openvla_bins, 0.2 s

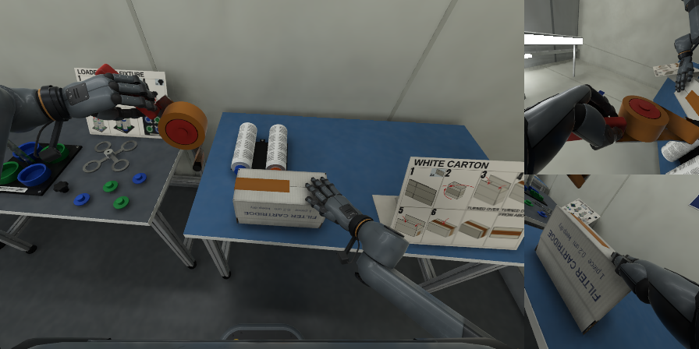R 188 121 695, -15 29 95, -38 -90 21, 28, tips 58 103 74, 33 143 96, 6 153 101, -22 144 97. L -261 -150 503, 53 -8 85, -78 35 52, 16, tips 19 -29 124, 25 -62 125, 6 -61 124, -14 -61 120. Base. Head 0 52. Camera 1517, 0 -62 -78

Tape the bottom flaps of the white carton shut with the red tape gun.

128 128 128 128 128 128 36 128 128 128 128 128 128 128 128 128 128 128 128 128 128 128 128 128 128 2 128 128 128 128 128 128 128 128 128 128 128 128 128 128 128 128 128
